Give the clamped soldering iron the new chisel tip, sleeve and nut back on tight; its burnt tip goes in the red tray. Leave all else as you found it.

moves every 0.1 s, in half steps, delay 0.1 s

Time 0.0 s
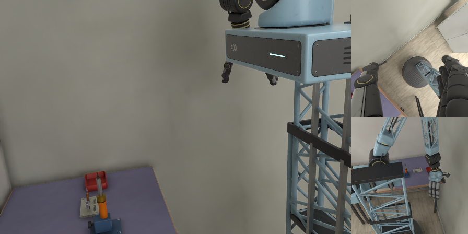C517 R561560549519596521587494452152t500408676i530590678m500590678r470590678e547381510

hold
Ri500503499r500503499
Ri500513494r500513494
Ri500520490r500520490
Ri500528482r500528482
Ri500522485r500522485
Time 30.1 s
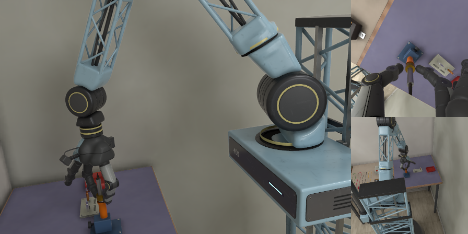C517 R437620464500600500434500575030t500472676i530624657m500526678r470624657e493451450

R498500499500616500500
R500500500501614498500
R498502499501614498500
R499502497501614498500
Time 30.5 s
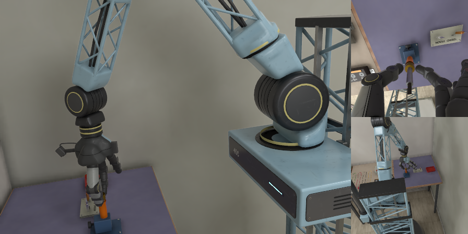C517 R437620464500600500512500599030t500472676i530624657m500526678r470624657e492452439

R498500499500612500500
R500500500501610498500
R500500500501610498500
R498500499501610498500e494516448
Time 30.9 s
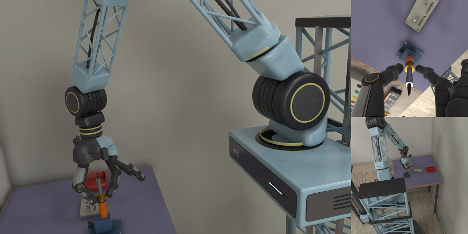C517 R437620464500600499581500559030t500472676i530624657m500526678r470624657e490455428

R500500500503608499500
R499500502501606498500
R500502500501606498500
R499502502501604498500
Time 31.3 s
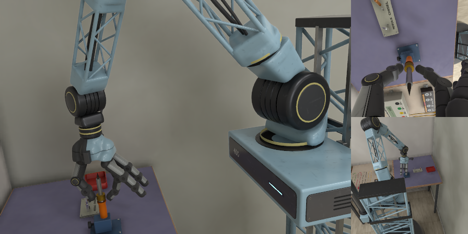C517 R436619464500600500599500485030t500472676i530624657m500526678r470624657e488459417

R501502503500590500500t500503500m500497500
R502500501500566500500t500505500m500495500e491528448
R502500501500540500500e493528449
Rt500503499m500496499
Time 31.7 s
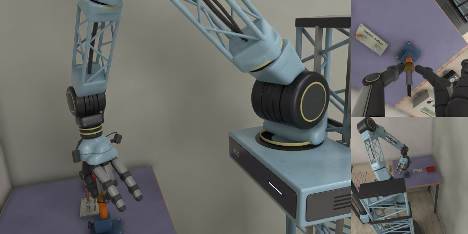C517 R436620464500600499574500433024t500475676i530624657m500523678r470624657e486464406

Rt500511496i500497503m500484494r500497503
Rt500520492i500494505m500471487r500494505
Rt500521491i500492506m500470485r500492506
Rt500521492i500492506m500470486r500492506
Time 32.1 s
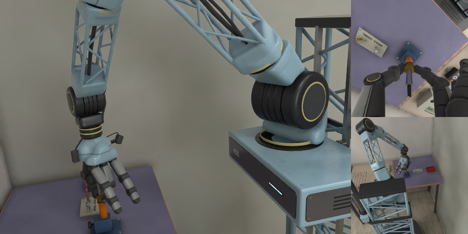C517 R436620464500600500572500431018t500477675i530621660m500518677r470621660e486466402

Rt500520492i500492506m500472487r500492506
R499498502i500492505m500473488r500492505
Rt500518493i500492505m500474489r500492505
Ri500492505m500475489r500492505
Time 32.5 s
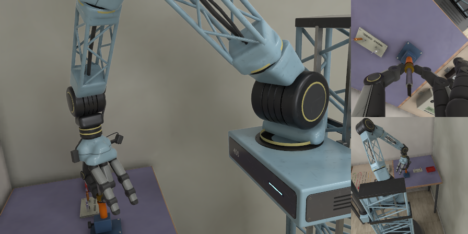C517 R436620464500600500572500431018t500478675i530611667m500519677r470611667e485466402

Rt500517494i500493504m500475489r500493504
Rt500516494i500493504m500476490r500493504
R499498502500498500500t500515495i500493504m500477491r500493504
R500498500500480500500i500494503m500478491
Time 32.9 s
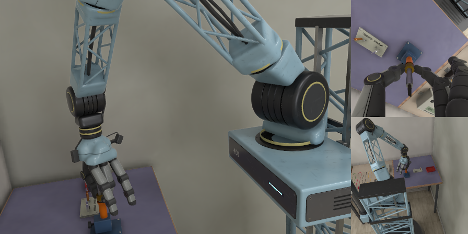C517 R436620464500600499572500431018t500478675i530602672m500519677r470602672e485466402

R500498500500456500500t500514495i500494503m500479491r500495503
R500498500502428501500t500513495i500495503m500481492r500495503
R500498500501408503500t500511496m500482493
R500498500499398502500m500483493
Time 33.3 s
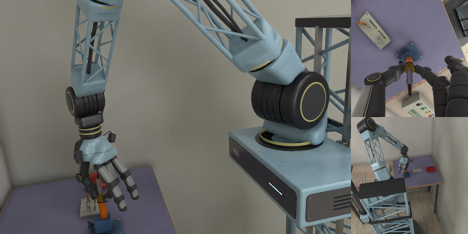C517 R436620464500600500593500462018t500478675i530596676m500519677r470596676e486464406

R500498500500396500500t500510496m500484494
R501498498500394500500m500485494
R501498498499394502500
R502498501499392502500t500510497
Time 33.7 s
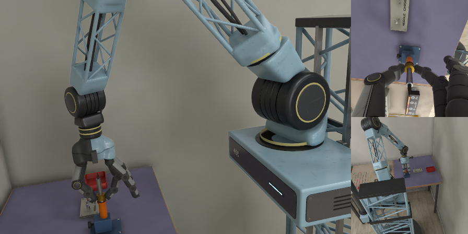C517 R436620464500600500593500536019t500478675i530594677m500520677r470595677e488458417

R503498499499390502500m500483494
R501498498500390500500t500511496m500483493
R501498498500390500500
R503498499499388502500t500510496m500484494
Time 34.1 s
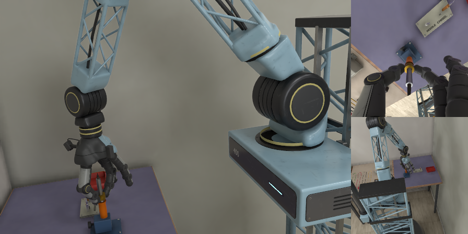C517 R436620464500600501540499592019t500478676i530594677m500520677r470595677e490454429

R503498499497388501500
R502498501498386499500
R502498501500386500500
R502498501500386500500
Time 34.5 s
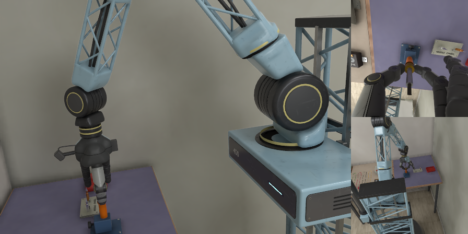C517 R436620465500600500460500592019t500478675i530594677m500520677r470595677e492452440

R502498501498384499500
R502498501498384499500
R502498501499384502500
R502498501499384502500
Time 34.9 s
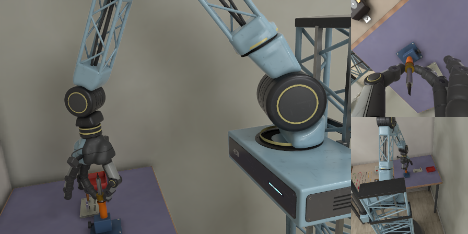C517 R436620465500600500405500532019t500478675i530594677m500520677r470595677e493451450

R503498502500384500500
R501498503501384498500
R501496503500384500500
R501498503500386500500
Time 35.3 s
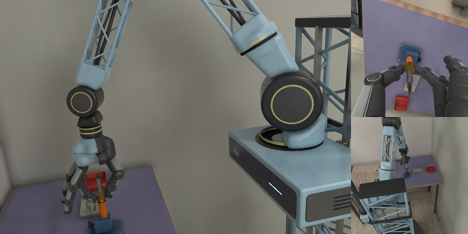C517 R436620464500600500413500450019t500478675i530594677m500520677r470595677e495451460

R501498503500386500500
R501498503501386498500
R501498503500386500500
R501498503500388500500
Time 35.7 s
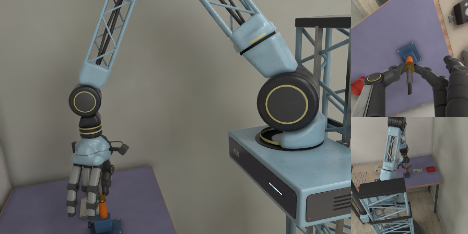C517 R436620464500600500478500402019t500478675i530594677m500520678r470595677e496452471

R501496503500388500500
R499498502500388500500
R499498502500390500500
R499496502500390500500
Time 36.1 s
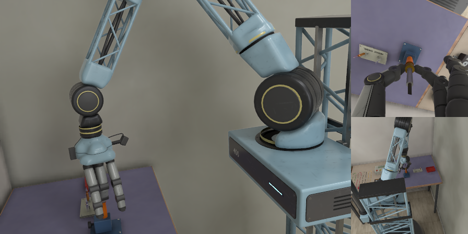C517 R436620464500600500556500417019t500478675i530594677m500520678r470595677e498454482

R499496502502392501500
R499498502502394501500e508522561
R499498502502394501500
R499498502500396500500
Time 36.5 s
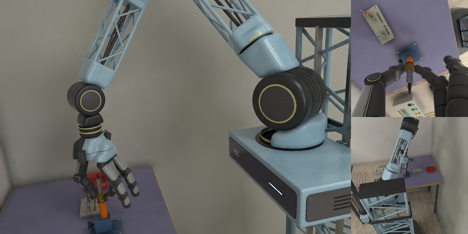C517 R436620464500600500598500480019t500478675i530594677m500520678r470595677e499458494

R501496503500400500500t500506498m500488496
R501498503500422500500t500502500m500496499e511526553
R501498503500448500500t500499500m500501500e509532556
R499498502500474500500
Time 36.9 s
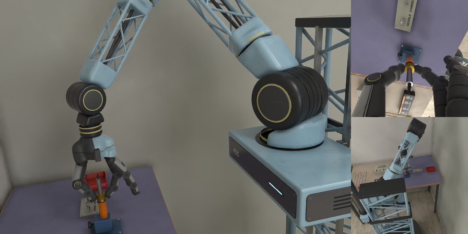C517 R437620464500600500590500543020t500477676i530594677m500521678r470595677e501464506

hold
Rt500499499m500501499
Rt500497500m500503500
Rt500496500m500503500
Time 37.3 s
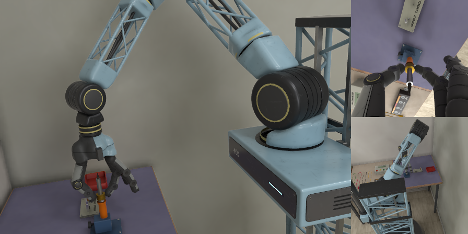C517 R436619464500600500587500549023t500476675i530594677m500523678r470595677e502466510

Rt500497500i500506497r500506497
Ri500517491r500517491
Rt500499500i500523486m500501500r500520488
R501502498i500521486r500519487
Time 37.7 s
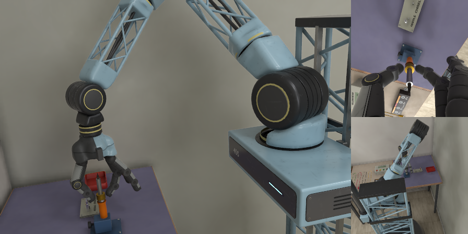C517 R436620464500600500587500549029t500473675i530605672m500525678r470605672e502466510

Ri500514490r500514490
Ri500508493r500510492
Ri500504496r500506495
R500498500500510500500i500503497
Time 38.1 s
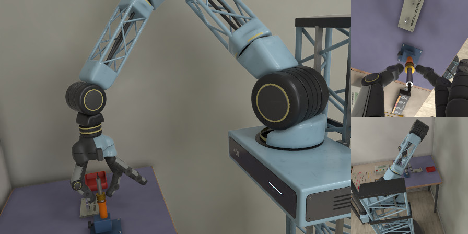C517 R437620464500600500587500549030t500473675i530621660m500526678r470622659e501466510

R500500500500530500500r500505496
R500500500500556500500i500505496
R500500500500582500500i500505496r500503497
R500500500500598500500
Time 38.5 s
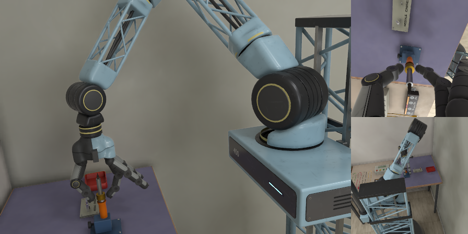C517 R437620464500600500597500523030t500473675i530623659m500526678r470625657e501464507

R500500500500602500500i500501499
R500498500500604500500i500501499e495478453
R500498500500606500500
R500500500498608499500i500502498
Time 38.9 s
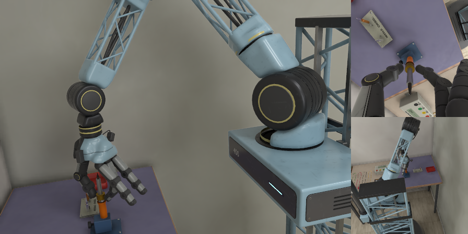C517 R436620464500600500587500450030t500473675i530623658m500526678r470625657e500459496

R500500500498608499500
R502500501500608500500
R501498503500610500500
R500500500500612500500
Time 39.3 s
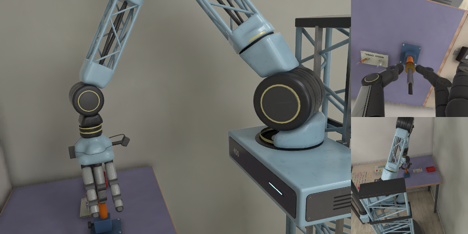C517 R436620464500600500526500403030t500473675i530623659m500526678r470625657e498455485

R500500500501612498500
R503500499501612498500
R503500499500614500500
R503500499500614500500
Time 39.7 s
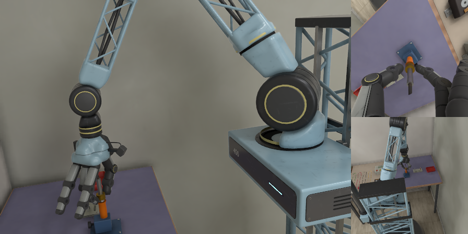C517 R436620464500600500447500415030t500473675i530623659m500526678r470625657e497452474

R503500499500614500500
R500500500500614500500
R501500498500616500500
R501500498498616499500
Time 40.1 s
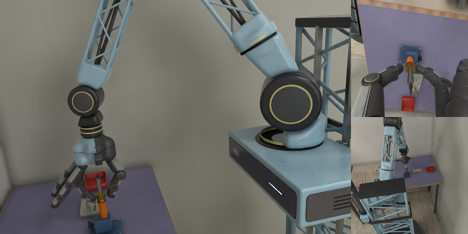C517 R437620465500600500402500482030t500473675i530623659m500526678r470625657e495451463

R501500498501616498500
R501498498501616498500
R499500497500616500500
R501500498500616500500
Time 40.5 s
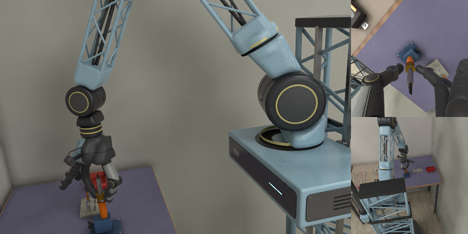C517 R437619464500600500421500562030t500473675i530623659m500526678r470625657e494450452

R500500500501614498500
R499500497501614498500
R499500497500614500500
R500502500500614500500
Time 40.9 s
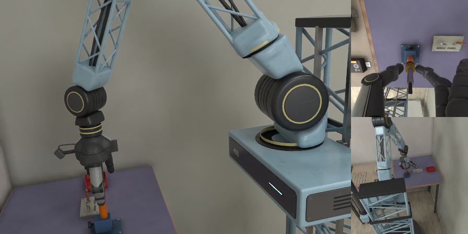C517 R437619464500600500493500600030t500473675i530623659m500526678r470625657e492451442

R500500500501612498500
R498500499501612498500
R498500499501612498500
R500502500501610498500
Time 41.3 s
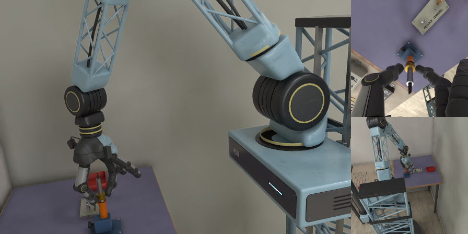C517 R436619464500600499568500573030t500473675i530623659m500526678r470625657e491454431

R500502500501608498500e493516449
R499500502501606498500
R499500502501606498500
R497500501501606498500
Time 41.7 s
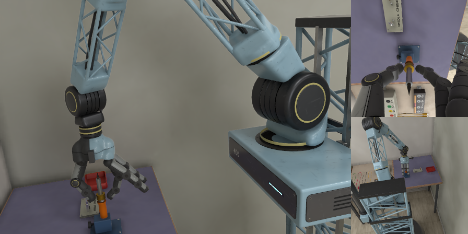C517 R436619464500600499600500504030t500473675i530623659m500526678r470625657e489457420

R500502500503604499500
R502500501502590501500t500502500i500502498m500497500
R502500501500566500500t500504500m500495500e491528448
R502500501500538500500e489530452
